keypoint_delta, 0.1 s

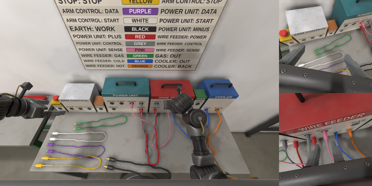R 187 624 398, 0 87 49, 100 0 -1, 31. L -415 506 314, 28 82 50, 88 0 -48, 110. Base. Head 0 51. Camera 820, 0 78 62, 100 0 0

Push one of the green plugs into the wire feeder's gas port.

R501492469505500500495500500 L501500501 B500500500
